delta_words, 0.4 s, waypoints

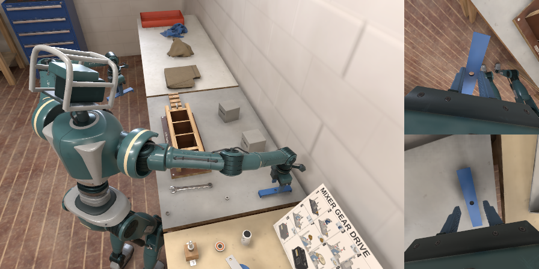R 362 1009 740, 0 100 0, 21 0 -98, 52. L -474 848 1282, 0 100 0, 70 0 -72, 29. Base. Camera 1065, 0 68 74, 100 -1 0

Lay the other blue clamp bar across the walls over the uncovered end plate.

R left 1 down 28 near 1 L up 1 close 29 B500500500
